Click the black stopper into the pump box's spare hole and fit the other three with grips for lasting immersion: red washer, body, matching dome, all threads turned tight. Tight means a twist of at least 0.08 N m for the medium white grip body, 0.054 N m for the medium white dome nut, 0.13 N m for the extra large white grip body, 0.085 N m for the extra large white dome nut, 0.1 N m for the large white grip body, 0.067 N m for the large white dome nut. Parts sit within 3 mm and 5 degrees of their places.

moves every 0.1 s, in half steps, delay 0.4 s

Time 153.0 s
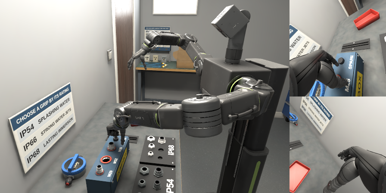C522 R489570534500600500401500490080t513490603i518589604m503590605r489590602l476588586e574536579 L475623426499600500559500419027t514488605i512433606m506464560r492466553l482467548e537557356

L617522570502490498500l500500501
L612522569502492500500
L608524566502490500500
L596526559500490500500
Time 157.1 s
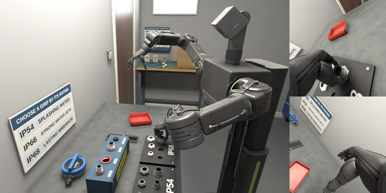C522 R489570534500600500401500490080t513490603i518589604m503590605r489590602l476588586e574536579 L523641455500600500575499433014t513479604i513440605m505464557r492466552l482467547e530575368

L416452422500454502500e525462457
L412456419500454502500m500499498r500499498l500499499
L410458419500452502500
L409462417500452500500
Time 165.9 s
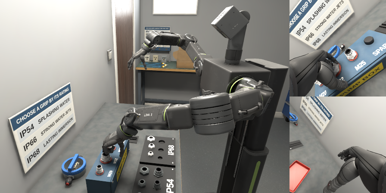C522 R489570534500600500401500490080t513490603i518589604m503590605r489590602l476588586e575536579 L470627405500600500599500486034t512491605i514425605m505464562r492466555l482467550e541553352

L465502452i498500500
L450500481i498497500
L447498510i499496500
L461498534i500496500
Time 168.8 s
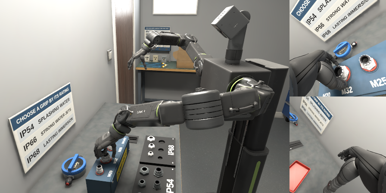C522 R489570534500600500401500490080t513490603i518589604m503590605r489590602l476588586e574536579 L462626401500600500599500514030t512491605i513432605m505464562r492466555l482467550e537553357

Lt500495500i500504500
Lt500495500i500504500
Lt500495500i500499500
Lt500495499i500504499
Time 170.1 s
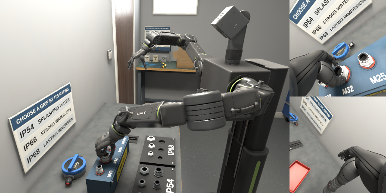C522 R489570534500600500401500490080t513490603i518589604m503590605r489590602l476588586e574536579 L462626401501600500600499497015t514480604i514442605m506464558r492466552l483467547e539553355

L502498502502566502500
L502498502502552502500
L502498500500532502500t494482495m500499499r500499498l500499499
L504498501
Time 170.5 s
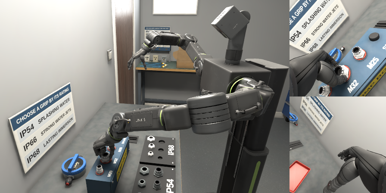C522 R489570534500600500401500490080t513490603i518589604m503590605r489590602l476588586e574536579 L462626401501600500591499459014t517480604i512442605m506464555r492466550l482467545e540554353

L504498501t491482495i503520494l500499499
hold
Lt494483495i504519494m500499500r500499499
L504498501500500500500t496492498i502509498r500499500
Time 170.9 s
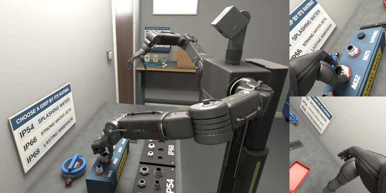C522 R489570533500600500401500490080t513490603i518589604m503590605r489590602l476588586e574536579 L462626401500600500580500440014t519480604i512442605m506463553r492466548l482466544e541558352

L504498501500496500500t501500500i500500499m500501500r500500501
L504486501500492500500t500501500i500499500m500501500r500501500
L504468501500490500500t500502500i500498500e502472502
L509458502502484500500t500502500
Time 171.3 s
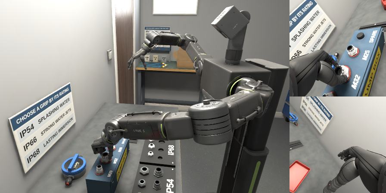C522 R489570534500600500401500490080t513490603i518589604m503590605r489590602l476588586e574536579 L462626401500600500580500440015t518480605i512442605m506462553r492465547l482466543e541558351

L515462505500478500500t499503500i500497500m500500501r500500501l500500501
L534472516500472500500t497508500i500492500m500500505r500501502l500501503
L557480532500470500500t495507500m500500507r500501505e517470491
L582494548500470498500m500501506l501501505e518484487
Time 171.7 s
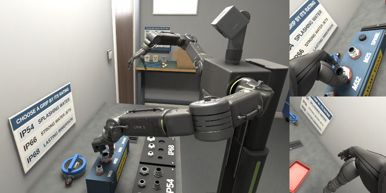C522 R489570534500600500401500490080t513490603i518589604m503590605r489590602l476588586e574536579 L462622402500600500583500445018t519482605i512440605m506463553r492466547l482466543e542554351

L602510558500470498500m500500505e514504485
L611524563500470500500t498501500r500500502l501500503e504514491
L614536564500470500500r500500502e492524501
L612542565502470500500l500500501e480530514
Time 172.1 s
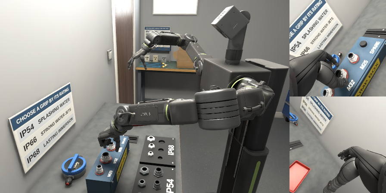C522 R489570534500600500401500490080t513490603i518589604m503590605r489590602l476588586e574536579 L468619405500600500591500458028t515488605i512433605m506463558r492467551l482467546e543549351

L610548565502470500500e467538529
L600550559502468500500r500500501e460544536
L587550551502468500500e452536550
L566544537500470500500
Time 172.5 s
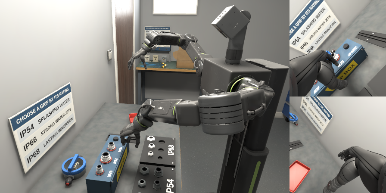C522 R490570534500600500401500490080t513490603i518589604m503590605r489590602l476588586e574536579 L490624418500600499597499477030t513490605i512432605m506463562r492467554l482467549e544552349

L543532523500470500500e462518548
L522520510500476500500e475510531
Le487502519
hold
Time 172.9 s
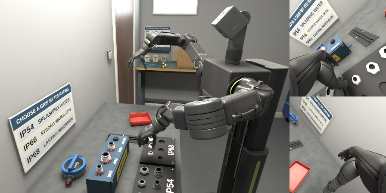C522 R489570534500600500401500490080t513490603i518589604m503590605r489590602l476588586e574536579 L505633427500600500600500496030t513490605i512432605m506463562r492467555l482467550e537559357

hold
hold
hold
hold
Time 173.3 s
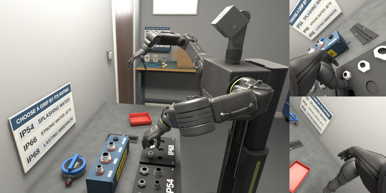C522 R489570534500600500401500490080t513490603i518589604m503590605r489590602l476588586e574536579 L508635429500600500600500507030t513490605i512432605m506463562r492467555l482467550e533560361

hold
L500500498
hold
L502500498
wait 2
L504514499t500497500i501504500
L504528499t500495500i501505500
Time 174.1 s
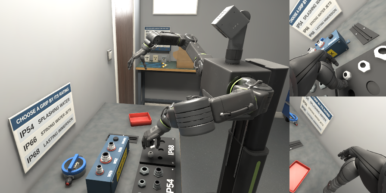C522 R489570534500600500401500490080t513490603i518589604m503590605r489590602l476588586e574536579 L508636429500600500600500507030t513490605i512432605m506463562r492467555l482467550e533560361

L504538499
L502538498t500495500i500504500
L502534498t500499500i500502500e495518507
L502526498t500493499i500508499m500500499r500499500l500500499
Lt500499500i500501500m500500501r500499501l500500501
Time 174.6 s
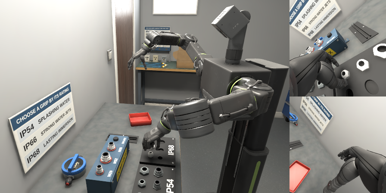C522 R490570534500600500401500490080t513490603i518589604m503590605r489590602l476588586e574536579 L508639429500600500600500507025t513487605i513436605m506463562r492467555l482467550e533562361

Lt500491499i500507499m500500499r500499500l500500499
Lt500501500i500497500m500500501r500500501l500500501
hold
Li500496501
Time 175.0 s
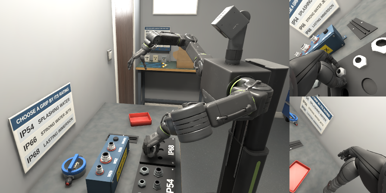C522 R489570534500600500401500490080t513490603i518589604m503590605r489590602l476588586e574536579 L508645429500600500600500507016t513481604i513442605m506463562r492466555l482467549e532566362

Lt500498500i500501500
Lt500495500i500504500
hold
Lt500496500i500504500
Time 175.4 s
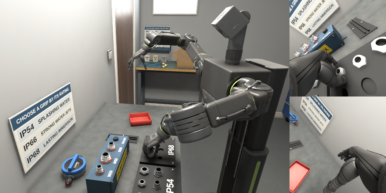C522 R489570534500600500401500490080t513490603i518589604m503590605r489590602l476588586e574536579 L508645429500600500600500507018t513482604i513439605m506463562r492466556l482467550e532566362

Lt500496500i500503500
Lt499500500i499500500
Lt500496499i500504499m500500499r500500499l500500499
Lt500491498i501509498m500500497r500500497l500500498
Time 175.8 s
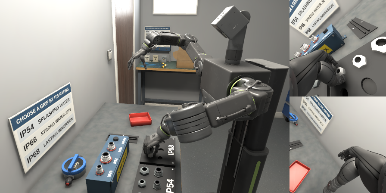C522 R489570534500600500401500490080t513490603i518589604m503590605r489590602l476588586e574536579 L508645429500600500600500507012t513477604i513443605m506463562r492466556l482467550e532566362

L502498498500498500500t501489497i502511497l501500498
L502488498500492500500m500500497l501500498e497492505
L497476492500484500500t501488497i501511497m500500497r500500498l501500498e494476509
L480460479500478502500i501511497r500500498e498452502
L461448463500474502500m500500497r500500498l500500498e508446490
L440438442500470500500e522446474
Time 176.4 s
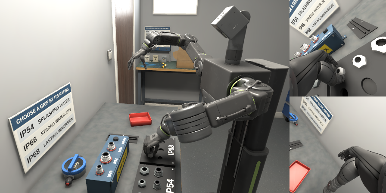C522 R489570534500600500401500490080t513490603i518589604m503590605r489590602l476588586e574536579 L508645429500600500600500507010t513476604i513444605m506463560r492466554l482467549e532566362

L426434428500470500500m500500497r499500498l500500498e530452464
L416436418500470500500e532460464
L411440415500470500500e529468468
L409444413500470500500m500499498r500499498l500499498e522476478
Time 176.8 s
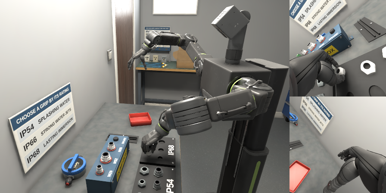C522 R489570534500600500401500490080t513490603i518589604m503590605r489590602l476588586e574536579 L504639426500600500598500518009t513476604i512444605m506463557r492466552l483467547e532560363

L409448413500470502500e514478489
L407452414498470502500
L409458413498470502500
L411466415498470500500r500499499l500499499
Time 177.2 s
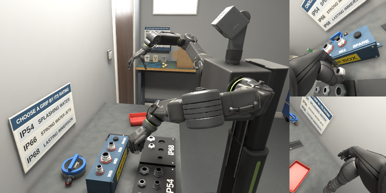C522 R490570534500600500401500490080t513490603i518589604m503590605r489590602l476588586e574536579 L488627411501600501592499538009t513476604i512444605m506463554r491466550l482467545e539551355

L418478420500470502500
L436490439500470502500
L458502459498468502500
L478510478498468500500e475508531
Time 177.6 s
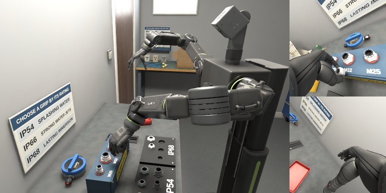C522 R489570534500600500401500490080t513490603i518589604m503590605r489590602l476588586e574536579 L471619395500600500584500554010t513476604i512444605m506462553r492465548l482466543e540549355

L492512489498472500500e476498533
L497508496498480502500e486494523
hold
hold
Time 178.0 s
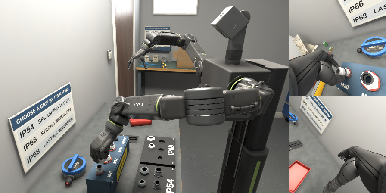C522 R489570534500600500401500490080t513490603i518589604m503590605r489590602l476588586e574536579 L460617385500600501572499569010t513476604i512444605m506462553r492465547l482465543e536551359

hold
hold
L504506499
L504514499500500498500
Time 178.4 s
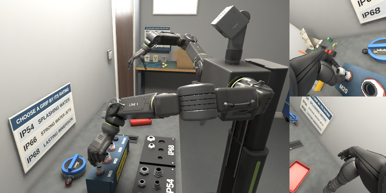C522 R489570534500600500401500490080t513490603i518589604m503590605r489590602l476588586e574536579 L459619385499600500564500577010t513476604i512444605m506462553r492465547l482465543e535550361

L504520499
L502520500
L502518498
L502516498500508500500
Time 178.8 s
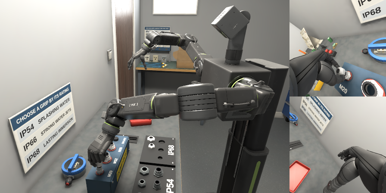C522 R489570534500600500401500490080t513490603i518589604m503590605r489590602l476588586e574536579 L460619385499600500564500577010t513476604i512444605m506462553r492465547l482465543e535550361

L502512498500546500500
L504506497500590500500e541498446
L504504497502622500500
L504504497502626502500e552500440
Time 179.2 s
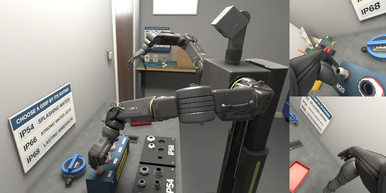C522 R489570534500600500401500490080t513490603i518589604m503590605r489590602l476588586e574536579 L459623385500600500564500577010t513476604i512444605m506462553r492465547l482465543e534552362

L502502498500592502500
L502502498501548504500
hold
hold
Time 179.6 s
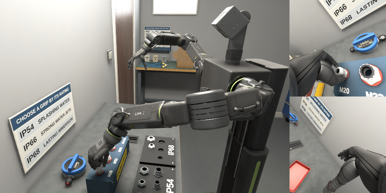C522 R490570534500600500401500490080t513490603i518589604m503590605r489590602l476588586e574536579 L460624385501600500594499534010t513476604i512444605m506462553r492465547l482465543e539552355

hold
L502500498
hold
hold
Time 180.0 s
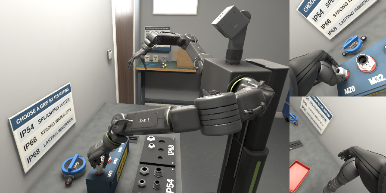C522 R490570534500600500401500490080t513490603i518589604m503590605r489590602l476588586e574536579 L460624385499600500600501505010t513476604i512444605m506462553r492465547l482465543e544552350

hold
L502502500500502500500t500490497i502509498r500499500
L504504499500504500500t500496499i501504499
L512504500t500501500i500499500r500501500
L521504504t500501500r500501500
L525504512t500502500i500499500
L526502518t500503500i500501500
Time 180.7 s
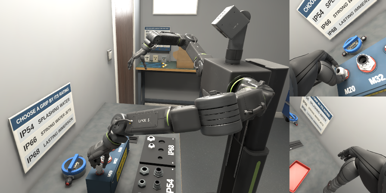C522 R490570534500600500401500490080t513490603i518589604m503590605r489590602l476588586e574536579 L460623385499600500600501504010t513476604i513444605m506462553r492465547l482465543e544552349

L530502519t500504500i501502499
L537502512i501505499
L538502497500500498500i501508499
L535502479i500509499
